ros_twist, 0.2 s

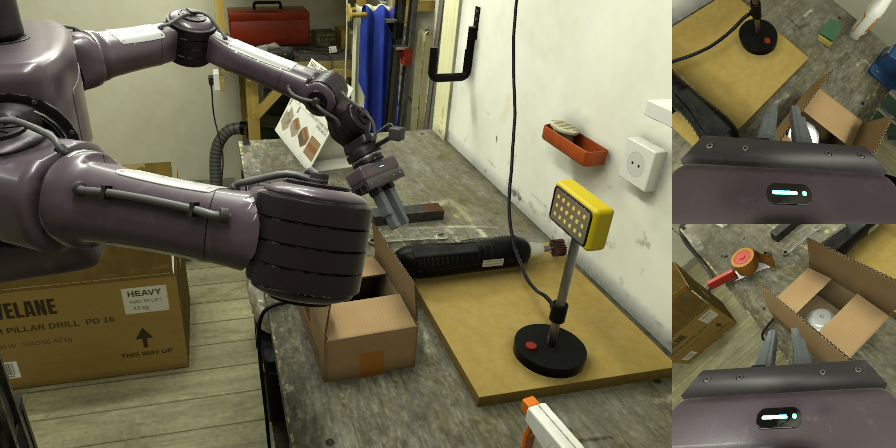R 423 36 231, 44 59 -68, 71 -69 -14, 20. L 647 80 234, 27 -60 -76, -87 -48 7, 18. Base. Camera 191 -799 765, 31 82 -48, 94 -34 1

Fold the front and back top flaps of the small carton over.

right_twist: {linear: {x: 0.110, y: -0.133, z: 0.021}, angular: {x: -0.03, y: 0.60, z: -0.75}}
right_gripper: {position: 0.060}
left_twist: {linear: {x: -0.077, y: 0.126, z: -0.001}, angular: {x: 0.02, y: 0.58, z: 0.84}}
left_gripper: {position: 0.058}
cmd_vel: {linear: {x: 0.000, y: 0.000}, angular: {z: 0.00}}
